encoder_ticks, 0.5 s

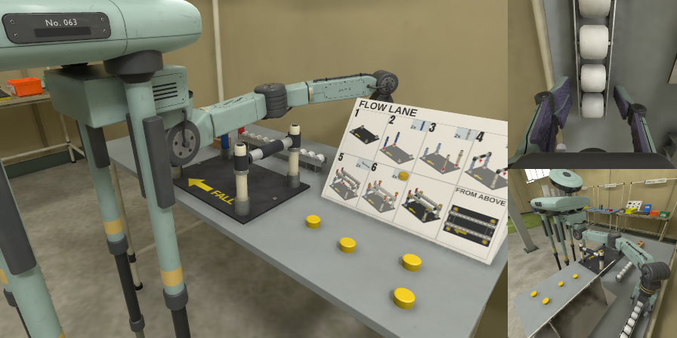R joints -5 94 86 48 -90 -96 48, 873 -223 39, 0 0 -100, -100 2 0, 60. Torso joints 603. Base. Camera -176 -671 485, 65 63 -42, 69 -72 -2
1994,3116,3024,2589,1025,959,2599,60,603,0,0,2048

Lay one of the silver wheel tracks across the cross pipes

1994,3116,3024,2590,1025,959,2598,13,603,0,0,2048
